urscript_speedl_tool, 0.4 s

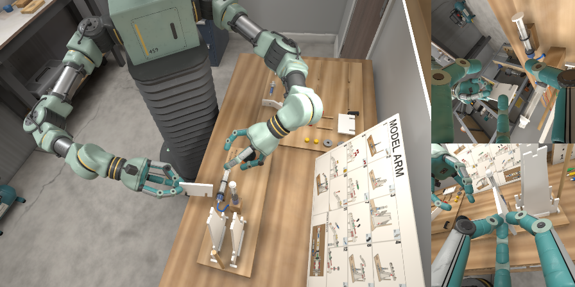R -184 611 312, 92 36 -17, -39 71 -59, 2, tips 0 -8 146, 11 6 147, -6 2 145. L -32 635 395, -75 64 -14, 66 74 -16, 69, tips 0 43 147, 36 -21 146, -37 -21 147. Base. Camera 799, -11 81 58, 99 13 0

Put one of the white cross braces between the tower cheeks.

speedl(in_tool([0.014, 0.055, 0.184, 0.04, 0.43, 0.37]), a=5) # right
rq_move(255) # right
set_thumb([0.000, 0.000, 0.000]) # right
set_index([0.000, 0.000, 0.000]) # right
set_middle([0.000, 0.000, 0.000]) # right
speedl(in_tool([-0.158, 0.095, -0.025, 0.14, -0.74, -0.97]), a=5) # left
rq_move(130) # left
set_thumb([0.000, 0.000, 0.000]) # left
set_index([0.000, 0.000, 0.000]) # left
set_middle([0.000, 0.000, 0.000]) # left
set_base([0.000, 0.000, 0.000])
